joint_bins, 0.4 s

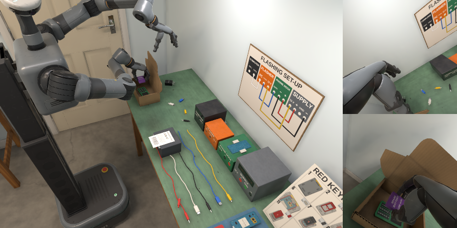R joints 62 1 -78 74 22 -86 96, 543 183 115, 1 -1 -100, 99 -13 1, 36, tips 17 19 123, 26 72 125, 6 72 125, -15 72 121. L joints 98 42 -69 79 -109 82 -121, 613 -32 411, 0 0 -100, -100 0 0, 96, tips 17 13 122, 29 -106 123, 6 -107 125, -18 -107 121. Torso joints 722. Base. Camera 83 -1023 990, 36 63 -68, 87 -50 0

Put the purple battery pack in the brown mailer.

126 119 105 98 131 156 140 56 129 128 128 128 128 128 128 128 128 128 128 128 128 128 128 128 128 128 128 255 128 128 128 128 128 128 128 128 128 128 128 128 128 128 128 128
